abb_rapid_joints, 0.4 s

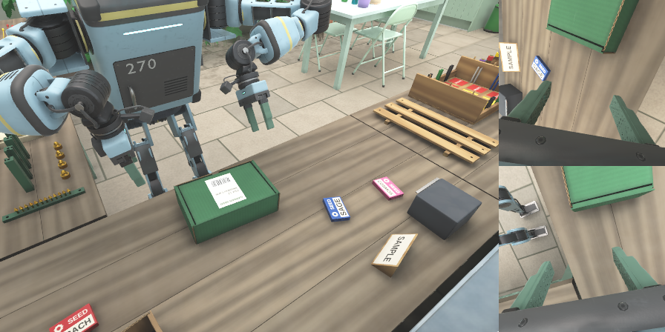R joints 102 50 -78 113 89 -87 -23, 458 -197 173, 1 17 -99, 100 -8 0, 80. L joints 116 47 -105 136 48 -81 5, 453 174 160, 57 0 -82, -82 0 -57, 80. Torso joints 446. Base. Camera 1039 -241 634, -64 40 -66, 54 84 0
T_ROB_R: MoveAbsJ [101.9,49.9,-78.0,112.8,89.4,-87.4,-23.1], vmax, fine, tool0;
T_ROB_R: g_MoveTo 80.1;
T_ROB_L: MoveAbsJ [116.1,46.9,-105.3,135.6,48.0,-80.5,5.4], vmax, fine, tool0;
T_ROB_L: g_MoveTo 80.4;
Set_torso [445.7];
Set_base [0.0,0.0,0.0];

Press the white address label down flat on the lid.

Stop;
